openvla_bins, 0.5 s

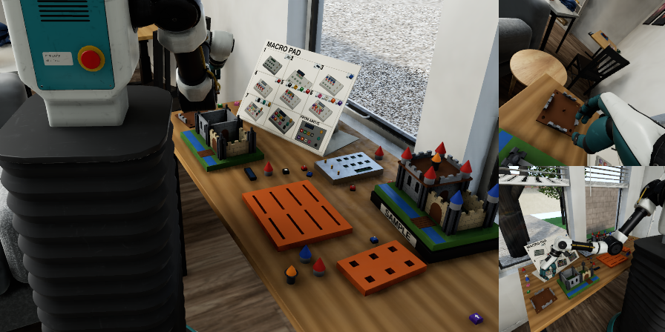R -141 -258 1646, 1 85 53, -43 -47 77, 23, tips 15 28 125, 24 65 125, 6 66 126, -10 40 66, -22 39 60. Base. Camera 728, 0 -87 -50

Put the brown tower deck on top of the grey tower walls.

128 128 128 128 128 128 62 128 128 128 128 128 128 128 128 128 128 128 128 128 128 128 199 138 128
